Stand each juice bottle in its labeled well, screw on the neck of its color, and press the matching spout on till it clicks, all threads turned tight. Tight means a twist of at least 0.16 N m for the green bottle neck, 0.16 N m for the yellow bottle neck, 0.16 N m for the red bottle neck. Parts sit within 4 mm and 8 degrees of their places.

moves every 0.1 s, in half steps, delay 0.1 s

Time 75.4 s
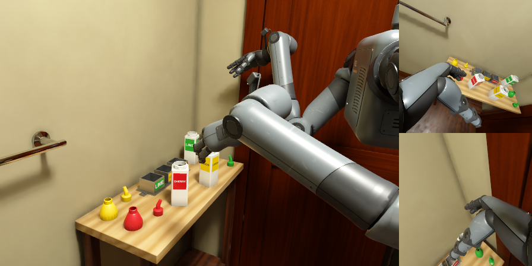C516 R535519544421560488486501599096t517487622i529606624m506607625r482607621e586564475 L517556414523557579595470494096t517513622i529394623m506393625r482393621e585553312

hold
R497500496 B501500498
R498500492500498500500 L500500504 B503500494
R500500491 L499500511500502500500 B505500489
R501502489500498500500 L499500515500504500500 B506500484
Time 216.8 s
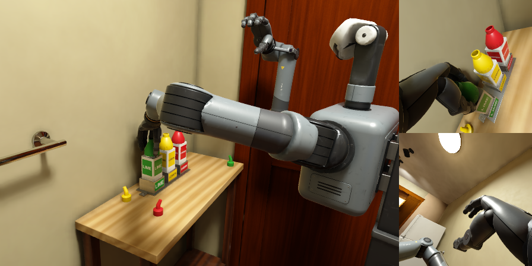C516 R543489479453532418474406479068t517504624i527589625m506589625r484589621e586585519 L458591489501600499544499410049t516487624i526421625m506421625r485428621e493529382

L500502500500582500500e483550527
L500502500501572498500
L501502498501542498500
hold
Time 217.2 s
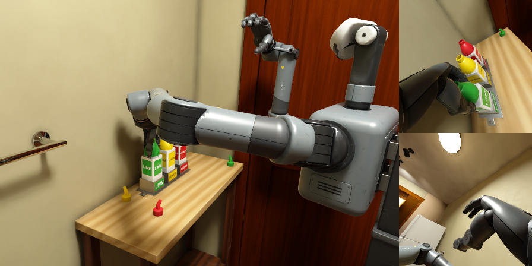C516 R542489479453532418474406479068t517504624i527589625m506589625r484589621e586585519 L458591489500600500488500401049t516487624i526421625m506421625r485428621e491537386

Lt502484498
hold
Lt501490499i500506499m500504499
Lt500498500i500501500m500501500
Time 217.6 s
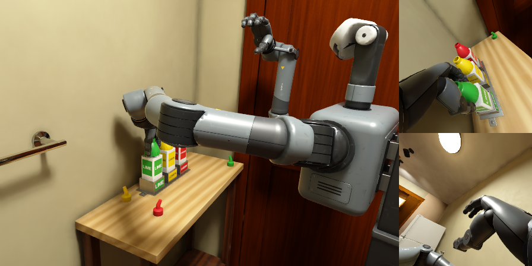C516 R542489479453532418474406479068t517504624i527589625m506589625r484589621e586585519 L458591489501600500482500402050t516487624i526421625m506421625r485428621e491538387

L500502500497498501500t500501500i500499500m500499500r500499500
L500500500497496501500t500501500i500499500m500498500r500498500
L500500500500484500500t500502500i500498500m500498500r500497500
L498500499500452500500t500502500i500497500m500498500r500497500
L497498496500426500500t500503500i500497500m500497500r500497500
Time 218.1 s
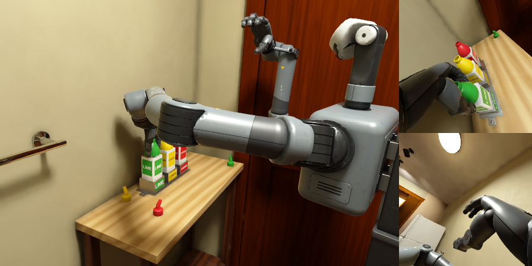C516 R542489479453532418474406479068t517504624i527589625m506589625r484589621e586585519 L458591489501600499493499400055t516490624i527419625m506419625r485426621e491536385

L501496498502418501500r500497500
L504496500502418501500
L504500502502414501500e498508499
L501500503502404501500
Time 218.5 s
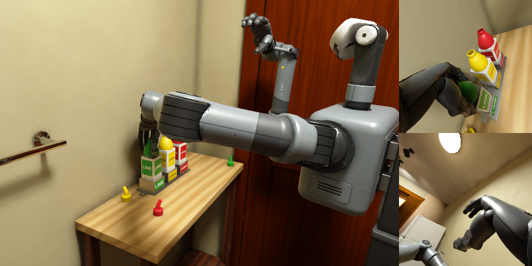C516 R543489479453532418474406479068t517504624i527589625m506589625r484589621e586585519 L458591488501600500544499410059t516492624i527416625m506416625r485423621e493533381

L499500502502394501500
L501500503500390500500
L501500503500390500500
L498498504499390502500e497500597
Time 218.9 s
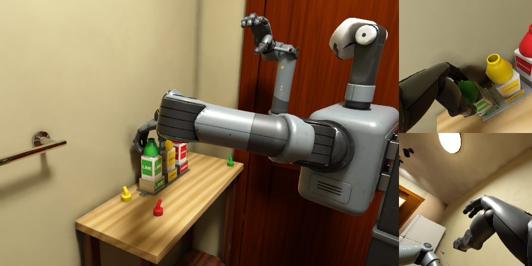C516 R542489479453532418474406479068t517504624i527589625m506589625r484589621e586585519 L458591489501600501594499466060t516492624i527416625m506416625r485423621e491536389

L499498502497388501500e506494606
L500500500498388499500r500498500
L502500501498402499500t501499500r499493500e518500592
L502500501498440499500
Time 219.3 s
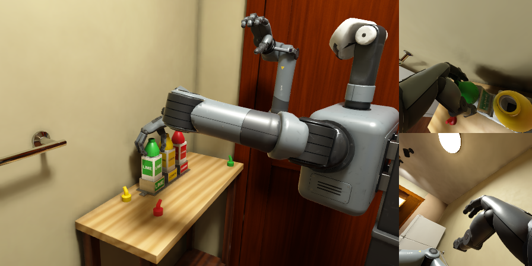C516 R542489479453532418474406479068t517504624i527589625m506589625r484589621e586585519 L457591489500600502589499546060t516492624i527416625m506416625r485422621e492537409

Lt501498500
hold
Lt500499500
hold
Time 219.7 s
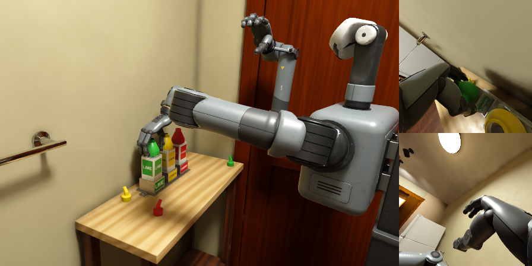C516 R542489479453532418474406479068t517504624i527589625m506589625r484589621e586585519 L457591489500600501574499567058t517491624i527416625m506416625r484416621e494536417

L502500501t500495500i500505500m500505500r500505500
L501500498e502488501
Lt500495500i500505500m500505500r500505500e503484499
L499498497500502500500t500495500i500503500m500501500r500505500
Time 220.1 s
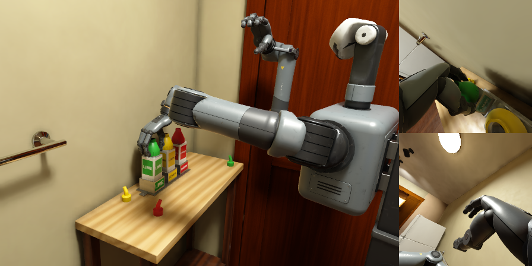C516 R542489479453532418474406479068t517504624i527589625m506589625r484589621e586585519 L458591489500600501574499567053t517488624i527419625m506419625r484419621e494535417

L500498500500524500500t501481498i499510499m500504499e498486483
L500500500500566500500t503467493i499517497m500508498
L501500498500596500500t503464490i498520496m500510497
L500500496500606500500t503466491i498522496m500513497
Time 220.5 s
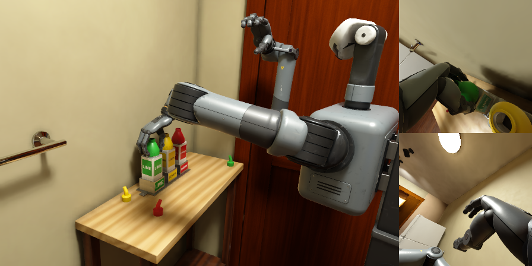C516 R542489479453532418474406479068t517504624i527589625m506589625r484589621e586585519 L458591489501600501592499540049t517485624i527419625m506420625r485424621e492532406

L500500496501610498500t503471493i498520496m500512497r500503500
L501500498501610498500t503475495i499517498m500511498
L500500500500610500500t503480496i499515498m500509498
L501500498502608501500t502484498i499512499m500507499e510500432
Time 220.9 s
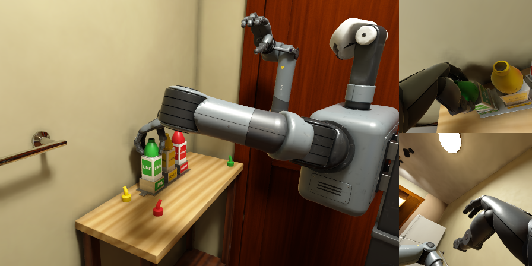C516 R542489479453532418474406479068t517504624i527589625m506589625r484589621e586585519 L458591489502600500596499471048t516484624i527419625m506419625r485426621e491532391

L499500497503604499500t501489498i499509499m500506499
L499500497501592498500
L498500499501584498500t501487498i499510499
L496500498501582498500t501483498i499512499m500507499
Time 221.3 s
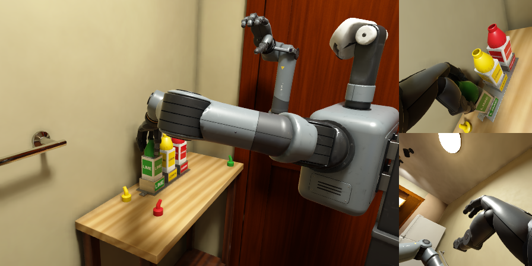C516 R542489479453532418474406479068t517504624i527589625m506589625r484589621e586585519 L458591488501600500549499413050t517486624i527419625m506420625r485427621e493532381

L497500501500582500500t502479496i499514498m500508498
L502500501501578498500t502478496e486548534
L502498501501550498500
L500500500501518498500t501479497m500508499
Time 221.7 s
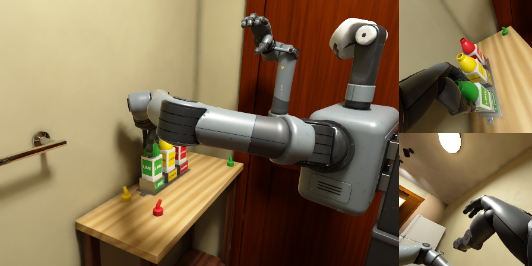C516 R543489479453532418474406479068t517504624i527589625m506589625r484589621e586585519 L458591488501600500491500400049t517485623i527420625m506420624r485427621e491538385

L500498500500504500500
hold
Lt502481497i499513499m500507499
L500500500i499512499
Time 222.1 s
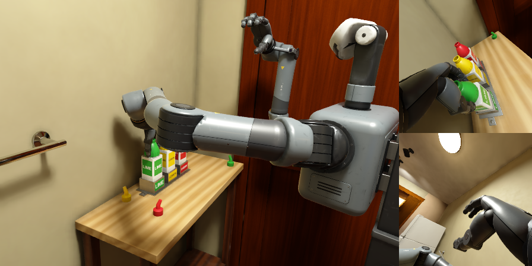C516 R542489479453532418474406479068t517504624i527589625m506589625r484589621e586585519 L458591488501600500482500402049t516486624i527420625m506420625r485427621e490540386

Lt501487498i499508499m500505499
L501500498500498500500t500496500i500503500m500502500
Lt500501500i500499500m500499500r500499500
L501500498500498500500t500501500i500499500r500498500
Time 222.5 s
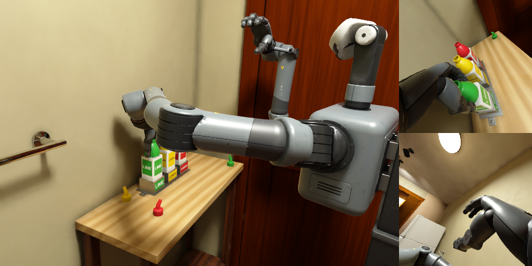C516 R542489479453532418474406479068t517504624i527589625m506589625r484589621e586585519 L458591488501600500483501401050t516486624i527419625m506420625r485427621e491540386

L500500500500488500500t500501500i500498500m500498500r500497500
L498500499497458501500t500502500i500498500m500498500r500497500
L498498499497428501500t500503500i500497500m500496500r500497500
L503498499500416500500m500497500
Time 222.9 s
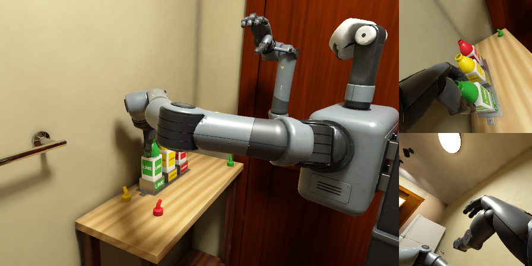C516 R542489479453532418473406479068t517504624i527589625m506589625r484589621e586585519 L457592488501600499498499400055t516488624i527417625m506417625r485424621e491539384

L504498500502414501500m500499500
L504500502502414501500m500501500r500499500e498512499
L501500503500404500500t500501500i500501500r500497500
L499502502500394500500r500495500
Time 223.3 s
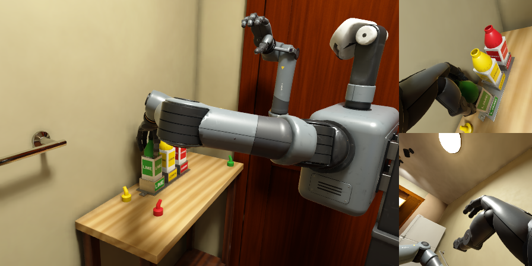C516 R543489479453532418474406479068t517504624i527589625m506589625r484589621e586585519 L458591488502600500564499423059t516491624i527415625m506415625r485422621e492538382

L500500504499392502500t501500500r499494500
L501500503499390502500i500501500
L501500503500390500500r500498500e497500594
L499498502500388500500
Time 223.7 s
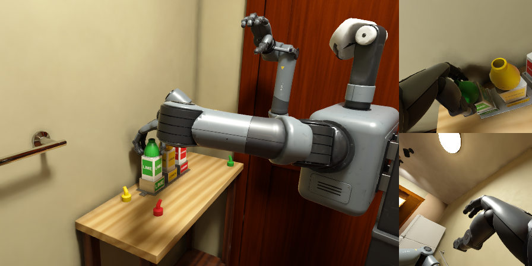C516 R542489479453532418474406479068t517504624i527589625m506589625r484589621e586585519 L458592489501600501599499484059t517491624i527416625m506416625r484416621e490540393

L500498500497390501500e511498604
L502502501496398500500e521480598
L502498501498436499500
L502496501498476499500
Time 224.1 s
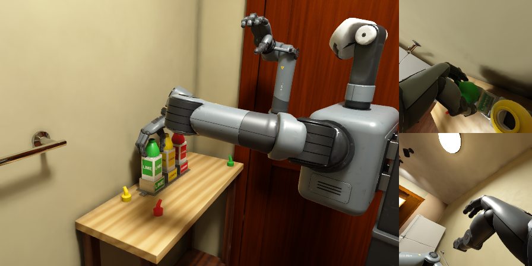C516 R542489479453532418473406479068t517504624i527589625m506589625r484589621e586585519 L457592489500600501576499565058t517491624i527416625m506416625r484416621e493537416

hold
hold
L498502499500504500500t500497500i500502500m500503500r500503500e501488498
Lt500495500i500504500m500505500r500505500e503482499
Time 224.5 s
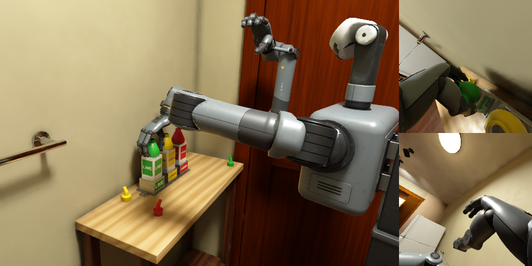C516 R542489479453532418474406479068t517504624i527589625m506589625r484589621e586585519 L457591489501600501573499568058t517491624i527416625m506416625r484416621e494537417

L500500500500504500500i500504500m500506500
L501500498500510500500t500501500i500505500r500504500e500486491
L501500498500548500500t500493499m500502499r500505500e493480458
L501500498500588500500t501478497i499510499m500505499
